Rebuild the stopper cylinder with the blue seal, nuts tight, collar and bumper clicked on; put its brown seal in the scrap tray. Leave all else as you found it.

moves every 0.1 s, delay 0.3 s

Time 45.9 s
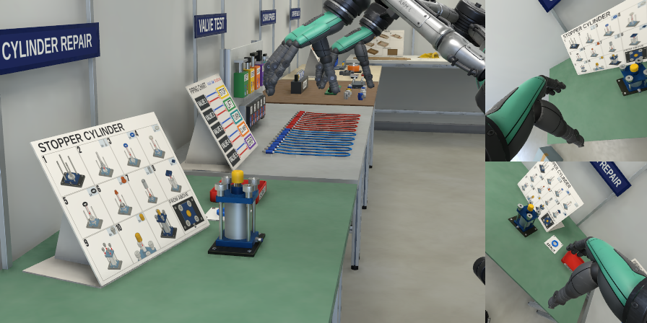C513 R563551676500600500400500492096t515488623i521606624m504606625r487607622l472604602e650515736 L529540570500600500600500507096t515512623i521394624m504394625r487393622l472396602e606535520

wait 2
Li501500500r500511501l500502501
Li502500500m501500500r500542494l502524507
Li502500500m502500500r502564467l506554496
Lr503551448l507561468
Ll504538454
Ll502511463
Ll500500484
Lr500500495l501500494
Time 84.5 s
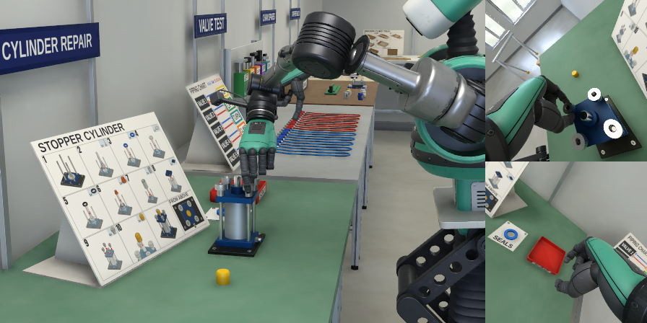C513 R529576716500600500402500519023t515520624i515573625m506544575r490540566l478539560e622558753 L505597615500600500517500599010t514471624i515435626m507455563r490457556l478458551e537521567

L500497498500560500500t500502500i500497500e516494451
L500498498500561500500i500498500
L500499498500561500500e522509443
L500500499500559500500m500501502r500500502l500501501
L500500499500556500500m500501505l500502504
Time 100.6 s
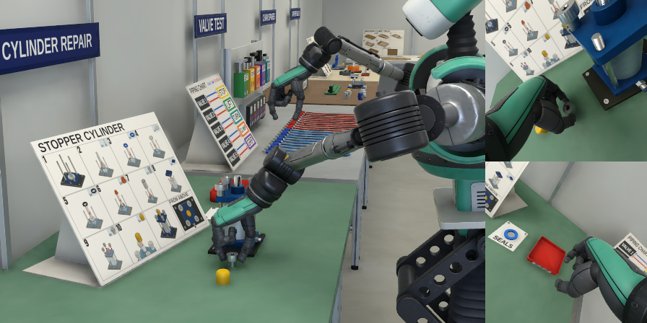C513 R529576716500600500402500519023t515520624i515573625m506544575r490540566l478539560e622558753 L497627591500600500598500480013t515473624i515433625m507456566r490458559l479460553e558548515

Lt500501500i500498500m500500506r500502504l500500503
L500495500i500499500m499500505r500502503l500500503
L500481500t500501500r500500502
L500465500500502500500m500500502r500500502
L500453500500513500500r500500502l500500501
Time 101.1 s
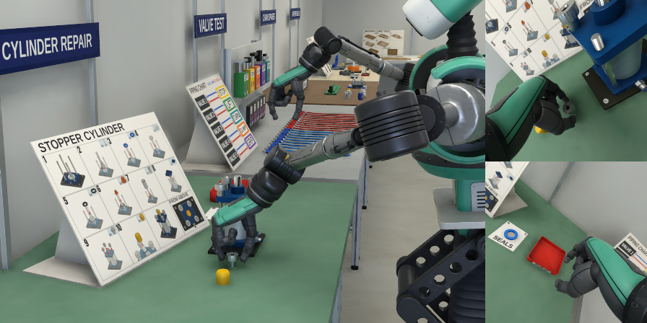C513 R529576716500600500402500519023t515520624i515573625m506544575r490540566l478539560e622558753 L497627591500600500598500480017t515475624i515430625m507457571r490460562l478460556e558548515

L501450503500525500500m500500501r500500502
L500457510500536500500
Re500499500 L498466517500543500500l501501501e498489502
L497472522500546499500
L496475525500548500500
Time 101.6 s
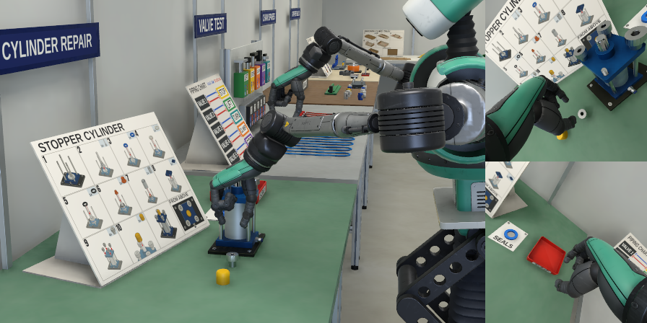C513 R530576716500600500402500519023t515520624i515573625m506544575r490540566l478539560e622558753 L498606592500600500590500456018t515476624i515430625m506457574r490460566l478460558e564545511

L497477528500550500500
L497477531500553499500
L498479533501555499500e459495546
L498484534501556499500e459496556
L497491535500556500500e461500566
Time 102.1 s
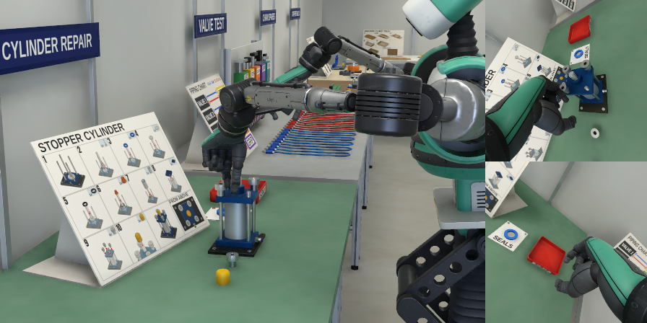C513 R529576716500600500402500519023t515520624i515573625m506544575r490540566l478539560e622558753 L496592605499600499524499403018t515476624i515430625m506457574r490460566l479461559e556540517

L497496536500556500500e466505575
L498499535500556500500e474505583
L498501534500555500500e484504591
L498508528499551501500
L500518517499543501500
